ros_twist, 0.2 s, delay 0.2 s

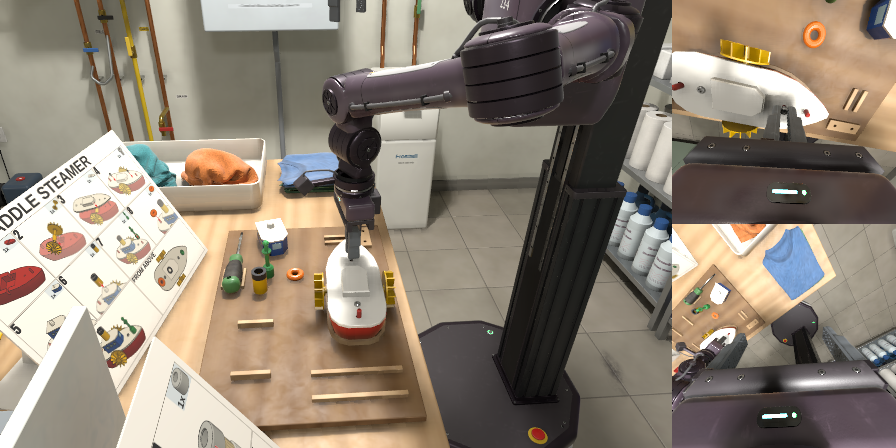R 396 -151 437, 0 0 -100, -53 -85 0, 110. L 417 211 92, 0 0 -100, 12 -99 0, 10. Base. Camera 498 950 615, -6 -84 -53, -100 7 0

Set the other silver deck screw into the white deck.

right_twist: {linear: {x: 0.000, y: 0.000, z: 0.000}, angular: {x: 0.00, y: 0.00, z: 0.00}}
right_gripper: {position: 0.110}
left_twist: {linear: {x: 0.000, y: 0.000, z: -0.016}, angular: {x: 0.00, y: 0.00, z: 0.00}}
left_gripper: {position: 0.000}
cmd_vel: {linear: {x: 0.000, y: 0.000}, angular: {z: 0.00}}
